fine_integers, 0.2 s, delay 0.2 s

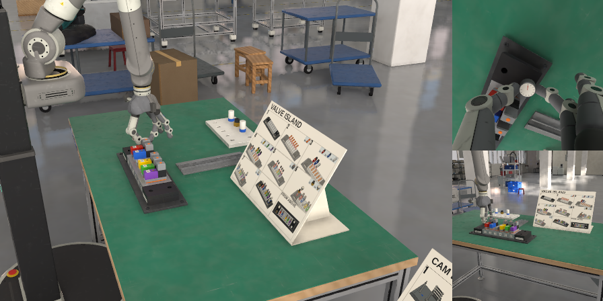R 343 -137 79, -1 0 -100, 95 33 -1, 28, tips 0 -27 176, 30 100 175, 0 24 177, -30 94 176. Base. Camera -183 -1741 809, 43 80 -42, 88 -47 0
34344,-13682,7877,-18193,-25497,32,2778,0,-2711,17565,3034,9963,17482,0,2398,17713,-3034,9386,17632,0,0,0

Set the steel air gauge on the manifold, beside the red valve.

34267,-13667,7815,-26454,-16808,36,1356,0,-2098,17373,3034,9954,17488,0,1705,17529,-3034,9398,17618,17,-2,3
